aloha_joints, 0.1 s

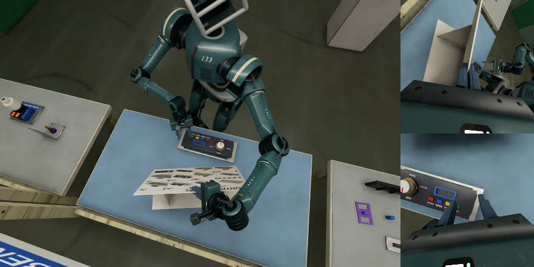R joints 62 5 -83 106 -130 83 37, 355 126 939, 21 32 -92, 86 -51 1, 50. L joints 84 63 -59 61 -62 101 -25, 515 402 1165, 13 -67 -74, -57 -65 49, 3. Torso joints 451. Base. Camera 545 482 1873, -26 -30 -92, -72 69 -2
[1.459, 1.093, -1.031, 1.068, -1.084, 1.765, -0.440, 0.02, 1.087, 0.091, -1.450, 1.846, -2.269, 1.451, 0.640, 0.46, 0.451, 0.000, 0.000, 0.000]

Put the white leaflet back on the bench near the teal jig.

[1.462, 1.046, -1.033, 1.071, -1.083, 1.767, -0.430, 0.00, 1.087, 0.093, -1.450, 1.847, -2.269, 1.449, 0.639, 0.46, 0.451, 0.000, 0.000, 0.000]
